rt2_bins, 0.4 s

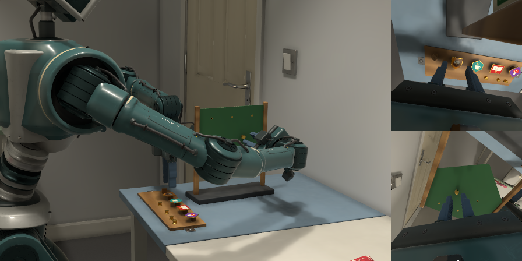R 580 -45 173, 2 100 -1, -76 1 -65, 21. L 359 22 63, 2 -3 -100, -16 -99 3, 44. Base. Camera -292 -1390 522, 45 87 -20, 89 -46 1

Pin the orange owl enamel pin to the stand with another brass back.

0 128 128 128 128 128 128 207 128 127 124 134 129 135 152 128 128 128
